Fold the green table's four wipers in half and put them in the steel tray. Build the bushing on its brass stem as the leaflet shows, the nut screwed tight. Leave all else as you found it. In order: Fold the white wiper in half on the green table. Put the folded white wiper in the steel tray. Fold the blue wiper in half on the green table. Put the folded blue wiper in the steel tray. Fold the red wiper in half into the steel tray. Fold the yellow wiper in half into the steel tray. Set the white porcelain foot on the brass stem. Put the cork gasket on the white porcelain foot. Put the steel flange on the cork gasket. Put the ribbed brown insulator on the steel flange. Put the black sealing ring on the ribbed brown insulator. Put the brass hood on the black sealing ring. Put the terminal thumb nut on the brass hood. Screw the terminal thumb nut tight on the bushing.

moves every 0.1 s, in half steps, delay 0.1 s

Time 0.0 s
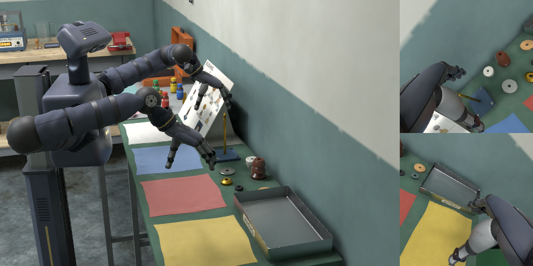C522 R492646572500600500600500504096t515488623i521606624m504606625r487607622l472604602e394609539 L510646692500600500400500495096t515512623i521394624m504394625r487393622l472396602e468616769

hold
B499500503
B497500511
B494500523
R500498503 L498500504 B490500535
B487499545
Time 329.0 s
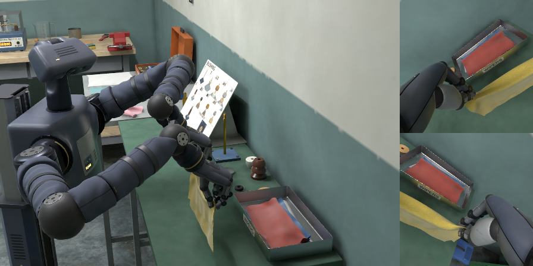C522 R510657539498600503598501521000t515536625i524547625m506551626r490543556l478541551e430628477 L499657588499600496402499478000t515456624i524455624m506450626r490457556l478458551e483602665

R546490516500500500500 L546490519500498497500
R546492516 L546492519
R547492518500498500500 L544492517e498500518
R547494518 L546494519e498500518
R547494518 L546494519
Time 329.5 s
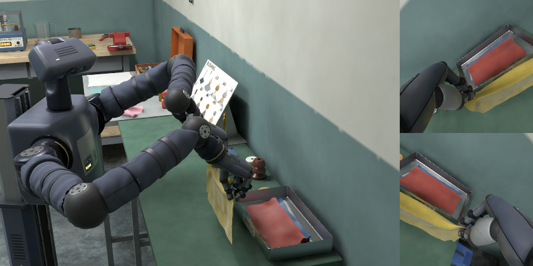C522 R522655543498600504598501522000t515536625i524547625m506551626r490543556l478541551e441627484 L511655593500600496403499478000t515456624i524455624m506450626r490457556l478458551e483603670

R547496518 L546496519
R547496518 L546496519500498500500
R547498518 L546498519
R547500518 L548500520
R547502518e529490533 L548500520
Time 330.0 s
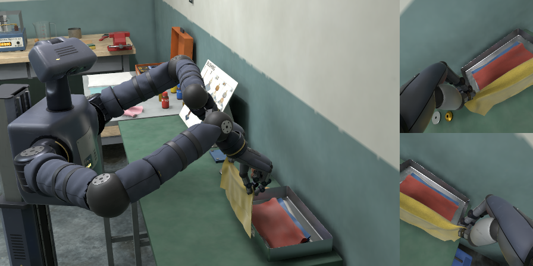C522 R535654548498600504597502522000t515536625i524547625m506551626r490543556l478541551e451626493 L524654598500600496403499477000t515456624i524455624m506450626r490457556l478458551e484605673

R546504516499498498500e530492535 L546502519
R541506513 L537508513
R533512508 L529514509
R523516505 L518516504
R514516502 L511516502
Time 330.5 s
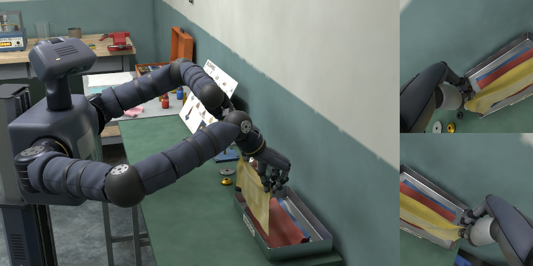C522 R547655552498600503597501523000t515536625i524548625m506551626r490543556l478541551e459625501 L535655602500600496403499477000t515456624i524455624m506450626r490457556l478458551e485608675

R506510501 L503510500
hold
R500500500
hold
hold
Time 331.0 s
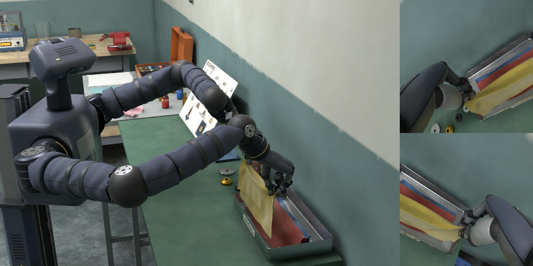C522 R549658553498600503597501523000t515536625i524547625m506551626r490543556l478541551e460626503 L536658602500600496403499477000t515456624i524455624m506450626r490457556l478458551e485610675

hold
hold
hold
hold
hold
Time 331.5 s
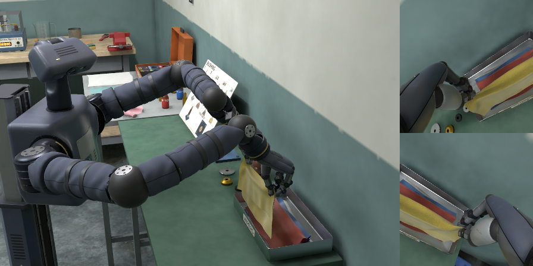C522 R549658553498600503597501523000t515536625i524547625m506551626r490543556l478541551e460626503 L536657602500600496403499477000t515456624i524455624m506450626r490457556l478458551e485610675

hold
L501500502
R500502500 L503504500
R500506500 L504508502
R502512499 L507514503
R502516499 L508518501e501504502
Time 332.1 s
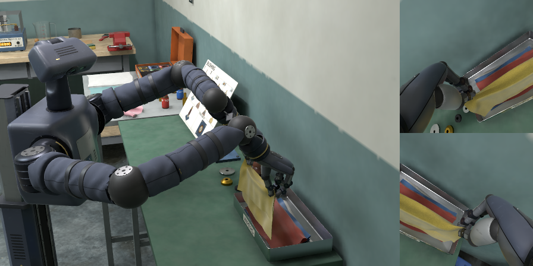C522 R549659553498600503597501523000t515536625i524547625m506551626r490543556l478541551e460627503 L537659602500600496403499477000t515456624i524455624m506450626r490457556l478458551e486610675

R500520500 L508524501e502506499
R500522500 L506526501e503510500
R500522500 L504526502e504512502
R500522500 L501526502e504512502
R500524500 L502526503e504514502
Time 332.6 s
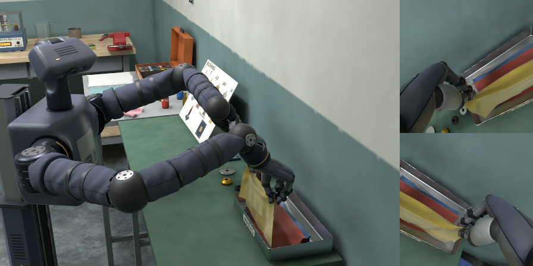C522 R549664553498600503597501523000t515536625i524548625m506551626r490543556l478541551e460629502 L539665602500600496403499477000t515456624i524455624m506450626r490457556l478458551e486612675

R501524502 L504528502e504516502
R504522502 L508526501e503512500
R506522501 L510524503e503510500
R507522500 L512524503
R507520503 L513524505
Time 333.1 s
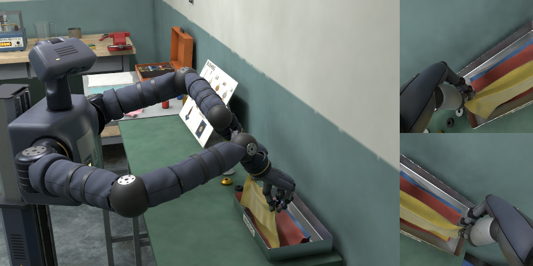C522 R550671553498600503597501523000t515536625i524548625m506551626r490543556l478541551e460632502 L540672603500600496403499477000t515456624i524455624m506450626r490457556l478458551e487616675

R508520501 L513522505
R508518501 L515520504
R508518501 L515520504
R508516501 L513516505
R506512501 L510512503
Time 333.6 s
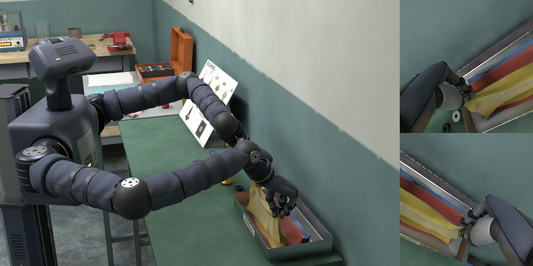C522 R552676554498600503597501523000t515536625i524548625m506551626r490543556l478541551e462635504 L544678604500600496403499477000t515456624i524455624m506450626r490457556l478458551e489620674

R503506500 L507508503
R502502499 L504504502
hold
R500500500
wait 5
R496500498 L500500500
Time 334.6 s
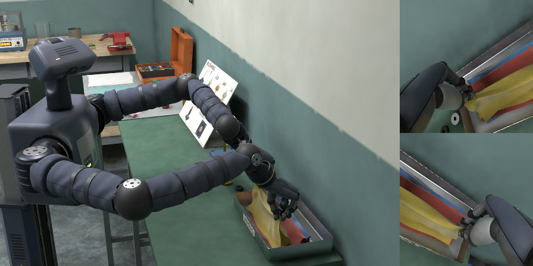C522 R553677554498600503597501523000t515536625i524548625m506550626r490543556l478541551e462636504 L546680604500600496403499477000t515456624i524455624m506450626r490457556l478458551e489621674

R492502499 L497502500
R489506498 L496504498498500501500
R486510498501500502500 L497506500
R489514498 L501510502
R494518499 L503512500
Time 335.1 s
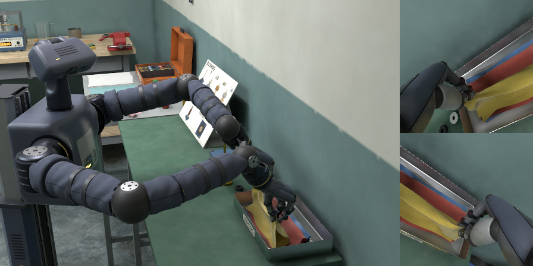C522 R551679554498600504597501523000t515536625i524548625m506550626r490543556l478541551e461636503 L545681604500600495403499477000t515456624i524455624m506450626r490457556l478458551e489622674

R500520500 L508512501
R503520500 L511512502
R508518501 L512514503
R512516503 L515514504
R515516504 L516512506
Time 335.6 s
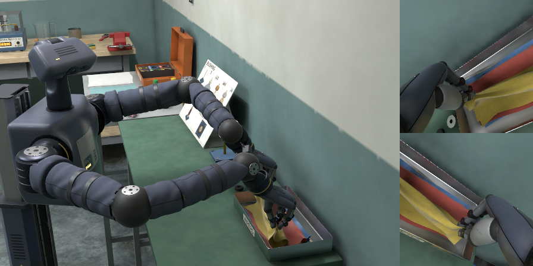C522 R551684554498600504597501523000t515536625i524548625m506550626r490543556l478541551e461639503 L548684604500600495403498476000t515456624i524455624m506450626r490457556l478458551e489624673

R515514504 L516510506
R515512504e509498513 L516510506e501500494
R515512504 L515512504
R517512503 L515510504
R517512503 L515512504
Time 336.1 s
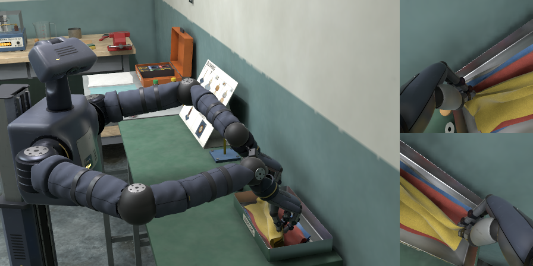C522 R556688555497600504597502523000t515536625i524548625m506550626r490543556l478541551e463640506 L553687605499600495403498477000t515456624i524455624m506450626r490457556l478458551e490625672

R518510504 L515512504
R518510504 L515512504
R518510504 L516510506
R518510504 L516510506
R515508504 L515510504
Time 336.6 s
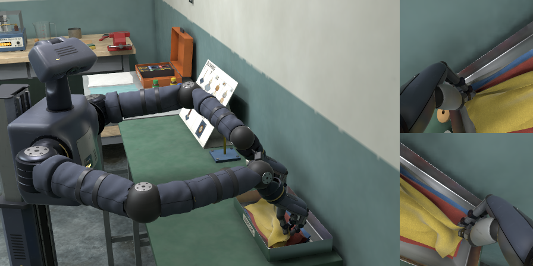C522 R561691556497600504597502523000t515536625i524548625m506550626r490543556l478541551e466642512 L557690606499600496403498477000t515456624i524455624m506450626r490457556l478458551e490628671

R515508504 L512510503
R511504502 L510506503
R508502501 L506504501
L503502500
hold
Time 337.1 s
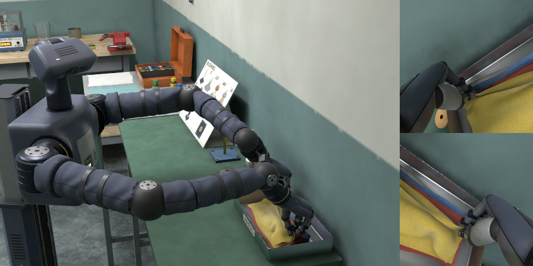C522 R564692557497600504597502523000t515536625i524548625m506550626r490543556l478541551e468643516 L560692607499600495403498477000t515456624i524455624m506450626r490457556l478458551e491630670

R500500500
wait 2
R504500499
R510498500
R510498500499500498500 L501502502502502499500
R510500500
